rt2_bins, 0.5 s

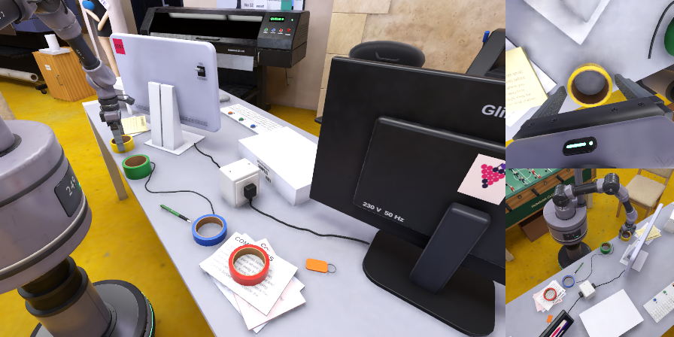R 239 457 32, 0 0 -100, 0 -100 0, 110. Camera 401 -647 564, 30 77 -57, 93 -36 0

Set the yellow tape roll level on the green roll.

0 128 128 123 128 128 128 9
